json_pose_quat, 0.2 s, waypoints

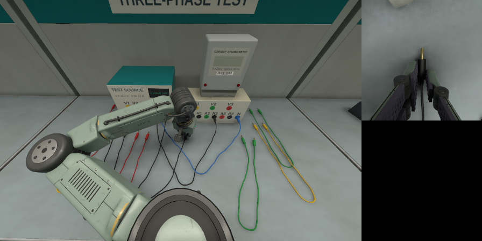R 583 -25 21, 20 -7 -98, -37 -93 -1, 12. Base. Head 0 46. Camera 236 0 487, 70 0 -72, 0 -100 0
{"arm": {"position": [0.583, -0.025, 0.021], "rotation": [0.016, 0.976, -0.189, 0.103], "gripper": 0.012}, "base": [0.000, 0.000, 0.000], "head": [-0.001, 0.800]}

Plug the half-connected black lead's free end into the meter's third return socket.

{"arm": {"position": [0.582, -0.027, 0.018], "rotation": [0.021, 0.977, -0.189, 0.101], "gripper": 0.000}}
